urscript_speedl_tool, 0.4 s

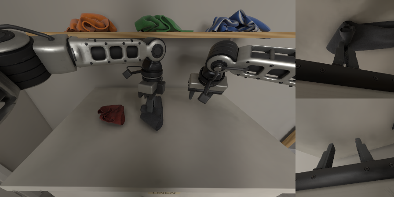R 215 234 384, 13 87 48, -96 0 27, 49. L 13 250 330, 0 100 0, 40 0 92, 6. Base. Head 0 32. Camera 1118, 0 53 85, 100 0 0

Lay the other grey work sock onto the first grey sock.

speedl(in_tool([0.000, 0.000, 0.000, 0.00, 0.00, 0.00]), a=5) # right
rq_move(141) # right
speedl(in_tool([-0.003, 0.057, 0.017, 0.01, 0.00, -0.39]), a=5) # left
rq_move(245) # left
set_base([0.000, 0.000, 0.000])
set_head([0.00, 0.00])
